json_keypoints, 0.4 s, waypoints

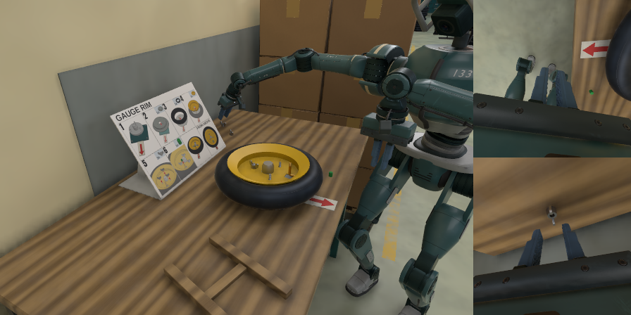R 363 -793 53, 12 -46 -88, 97 23 1, 32. L 441 41 184, 0 -1 -100, 15 -99 1, 14. Base. Camera 1141 376 584, -52 -71 -48, -80 60 -2
{"right": {"points": [348.7, -738.1, 158.4, 337.1, -798.8, 52.3, 388.2, -786.7, 52.8]}, "left": {"points": [441.0, 42.7, 304.2, 443.1, 24.6, 184.4, 438.2, 58.1, 184.0]}, "base": [0.0, 0.0, 0.000]}

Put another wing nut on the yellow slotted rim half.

{"right": {"points": [354.6, -736.0, 128.0, 341.5, -797.2, 22.3, 392.7, -786.0, 22.5]}, "left": {"points": [441.0, 42.8, 304.1, 443.1, 24.7, 184.3, 438.1, 58.2, 183.9]}}
